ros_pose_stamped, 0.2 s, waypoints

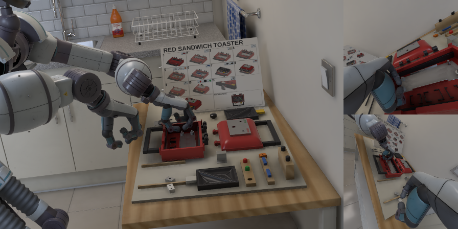R 516 -342 181, 0 0 -100, 75 67 0, 3, tips 24 41 134, 27 75 135, 9 54 93. L 667 73 39, 11 2 -99, -96 -25 -11, 0, tips 24 -43 133, 27 -71 136, 8 -54 85. Base. Camera 740 -1639 754, -6 93 -35, 99 2 -11
right_pose: {position: {x: 0.5158, y: -0.3423, z: 0.1809}, orientation: {x: 0.408, y: 0.913, z: -0.002, w: 0.001}}
right_gripper: {position: 0.0032}
right_thumb: {thumb_x: 0.0244, thumb_y: 0.0410, thumb_z: 0.1335}
right_index: {index_x: 0.0266, index_y: 0.0752, index_z: 0.1353}
right_middle: {middle_x: 0.0086, middle_y: 0.0539, middle_z: 0.0928}
left_pose: {position: {x: 0.6675, y: 0.0725, z: 0.0391}, orientation: {x: -0.791, y: 0.609, z: -0.036, w: 0.043}}
left_gripper: {position: 0.0000}
left_thumb: {thumb_x: 0.0242, thumb_y: -0.0427, thumb_z: 0.1334}
left_index: {index_x: 0.0271, index_y: -0.0710, index_z: 0.1357}
left_middle: {middle_x: 0.0085, middle_y: -0.0541, middle_z: 0.0852}
base: {forward: 0.0000, left: 0.0000, turn_left: 0.000}

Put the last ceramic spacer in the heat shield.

right_pose: {position: {x: 0.5156, y: -0.3425, z: 0.1809}, orientation: {x: 0.408, y: 0.913, z: -0.002, w: 0.001}}
right_gripper: {position: 0.0031}
right_thumb: {thumb_x: 0.0245, thumb_y: 0.0415, thumb_z: 0.1336}
right_index: {index_x: 0.0261, index_y: 0.0756, index_z: 0.1354}
right_middle: {middle_x: 0.0086, middle_y: 0.0540, middle_z: 0.0921}
left_gripper: {position: 0.0040}
left_thumb: {thumb_x: 0.0242, thumb_y: -0.0406, thumb_z: 0.1334}
left_index: {index_x: 0.0261, index_y: -0.0758, index_z: 0.1357}
left_middle: {middle_x: 0.0085, middle_y: -0.0541, middle_z: 0.0882}
base: {forward: -0.0001, left: 0.0001, turn_left: 0.000}
